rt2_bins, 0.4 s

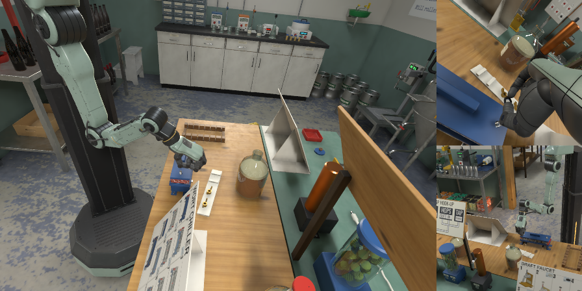R 431 302 121, 1 0 -100, 52 85 0, 4, tips 22 39 129, 24 70 131, 8 53 80, -14 50 71. Base. Camera 1025 3 757, -65 46 -61, 52 85 9

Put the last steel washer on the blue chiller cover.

0 118 102 125 130 129 125 255 128 128 128 128 128 128 128 128 127 128 128 128 128 128 128
